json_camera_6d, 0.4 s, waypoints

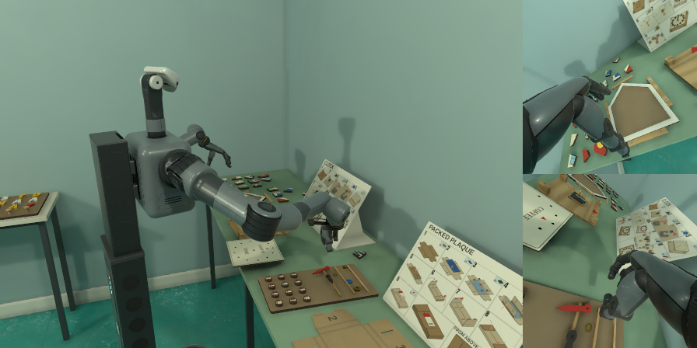R 247 275 1479, 3 95 32, 3 -32 95, 16, tips 17 23 107, 26 69 109, 6 44 75, -13 40 66. L -224 -39 2059, 3 95 31, -91 15 -38, 96, tips 17 13 122, 29 -106 123, 6 -107 125, -18 -107 121. Base. Camera 830, -2 -95 -32
{"right": {"position": [0.247, 0.275, 1.479], "rotation": [-0.999, 0.020, 0.041, 0.032, -0.320, 0.947], "gripper": 0.016, "thumb": [0.017, 0.023, 0.107], "index": [0.026, 0.069, 0.109], "middle": [0.006, 0.044, 0.075], "ring": [-0.013, 0.040, 0.066]}, "left": {"position": [-0.224, -0.039, 2.059], "rotation": [0.411, 0.276, -0.869, -0.911, 0.152, -0.383], "gripper": 0.096, "thumb": [0.017, 0.013, 0.122], "index": [0.029, -0.106, 0.123], "middle": [0.006, -0.107, 0.125], "ring": [-0.018, -0.107, 0.121]}, "base": [0.000, 0.000, 0.000]}

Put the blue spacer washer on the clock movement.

{"right": {"position": [0.309, 0.316, 1.397], "rotation": [-0.996, 0.004, 0.087, 0.081, -0.317, 0.945], "gripper": 0.017, "thumb": [0.018, 0.023, 0.107], "index": [0.026, 0.070, 0.109], "middle": [0.006, 0.044, 0.075], "ring": [-0.013, 0.040, 0.067]}, "left": {"position": [-0.224, -0.039, 2.059], "rotation": [0.411, 0.276, -0.869, -0.911, 0.151, -0.383], "gripper": 0.096, "thumb": [0.017, 0.013, 0.122], "index": [0.029, -0.106, 0.123], "middle": [0.006, -0.107, 0.125], "ring": [-0.018, -0.107, 0.121]}, "base": [0.000, 0.000, 0.000]}
